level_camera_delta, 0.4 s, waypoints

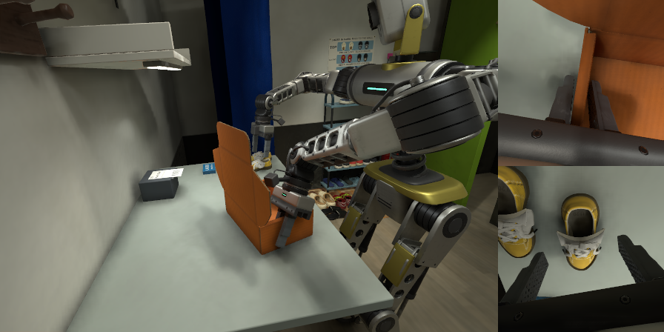R 26 334 1012, -14 99 -8, 47 0 -88, 86. L 44 381 482, -38 87 -33, -40 17 90, 19. Base. Camera 412, -2 36 93, 100 7 0

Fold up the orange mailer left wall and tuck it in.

R500501500 L499516500494501500499 B500500500
